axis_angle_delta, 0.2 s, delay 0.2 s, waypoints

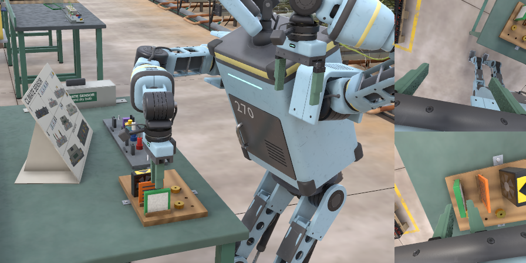R 496 109 113, 1 0 -100, -15 -99 0, 24. L 282 367 402, 0 0 -100, 0 -100 0, 110. Base. Camera 1077 1249 754, -49 -79 -36, -86 51 4

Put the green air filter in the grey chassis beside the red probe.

right position: -0.1 0.1 -3.3; rotation: 0.50 0.43 0.75 0.2
left position: 0.0 0.0 0.0; rotation: -0.92 -0.38 0.03 0.3
base: 0.0 0.0 0.0
